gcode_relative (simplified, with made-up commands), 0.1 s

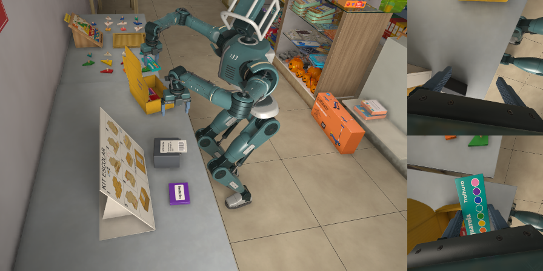R 470 -279 159, 4 -17 -98, -95 -31 1, 56. L 438 191 146, 3 -13 -99, -100 -3 -2, 102. Base. Camera 691 1279 972, -26 -71 -65, -95 29 7

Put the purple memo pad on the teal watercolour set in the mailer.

T1 G91 G1 X2.5 Y14.3 Z-1.8 A-0.4 B-0.3 C-1.3 S53.1
T2 G91 G1 X4.2 Y22.4 Z0.3 A0.8 B0.3 C-0.7 S101.6
